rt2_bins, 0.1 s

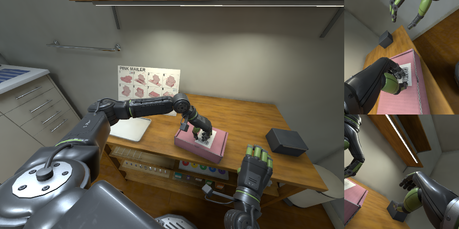R 430 -87 955, 88 -6 -46, 47 3 88, 49, tips 15 14 125, 21 79 125, 4 79 125, -12 80 121, -28 82 110. L 470 102 888, 2 0 -100, -40 92 0, 16, tips 15 -31 125, 21 -62 125, 4 -62 125, -12 -63 121, -28 -64 110. Base. Head 30 43. Camera 92 42 1373, 64 37 -68, 50 -86 0

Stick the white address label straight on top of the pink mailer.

0 128 128 128 128 128 128 122 128 128 128 128 128 128 128 128 128 128 128 128 128 128 128 129 128 133 128 128 128 138 129 139 127 128 120 127 129 118 127 128 118 128 128 122 128 128 128 128 128 128
